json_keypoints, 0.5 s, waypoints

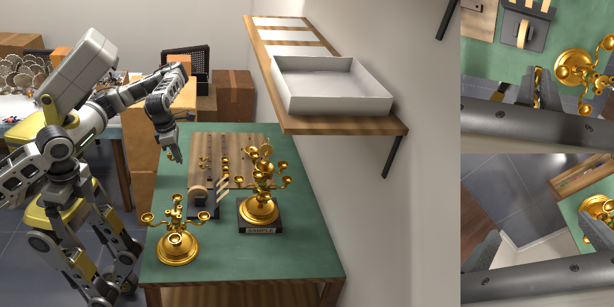R 280 -319 348, 0 0 -100, 0 100 0, 110. L 402 62 273, 26 7 -96, 28 -96 0, 9. Base. Camera 735 -818 966, -14 80 -58, 98 21 5
{"right": {"points": [279.8, -319.0, 467.8, 279.8, -384.2, 347.9, 279.8, -254.2, 347.8]}, "left": {"points": [371.5, 53.3, 389.1, 406.3, 48.3, 273.4, 398.1, 76.0, 273.4]}, "base": [0.0, 0.0, 0.000]}

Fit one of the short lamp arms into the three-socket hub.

{"right": {"points": [279.7, -319.4, 467.9, 279.7, -384.3, 347.9, 279.7, -254.3, 347.9]}, "left": {"points": [378.8, -88.2, 368.6, 412.3, -89.0, 252.9, 406.7, -69.8, 252.9]}}
